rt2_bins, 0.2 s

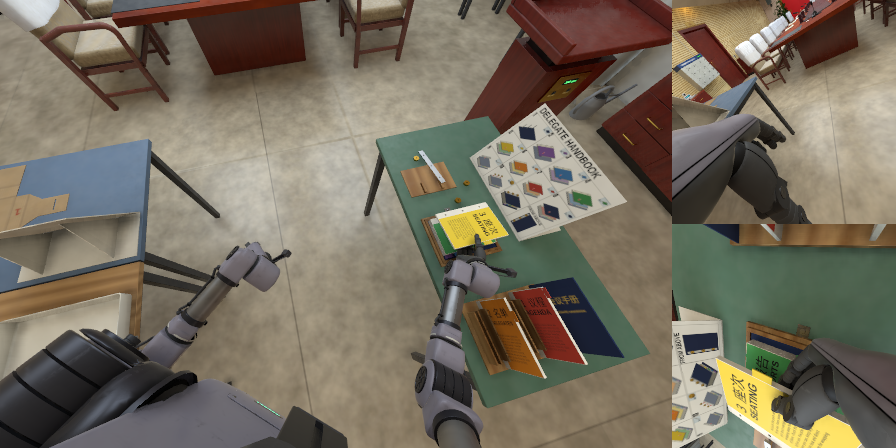R 672 -307 93, 98 17 -9, -5 -24 -97, 0, tips 16 36 124, 21 52 125, 5 50 125, -11 48 121, -28 46 109. L 290 339 75, 6 -1 -100, -31 -95 -1, 96, tips 15 12 123, 26 -105 124, 5 -106 125, -16 -106 122, -40 -102 103. Base. Camera 212 25 878, 35 17 -92, 43 -90 0

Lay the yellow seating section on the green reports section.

0 127 129 126 128 128 128 255 128 128 128 128 128 128 128 128 128 128 128 128 128 128 128 128 128 128 128 128 128 0 128 128 128 128 128 128 128 128 128 128 128 128 128 128 128 128 128 128
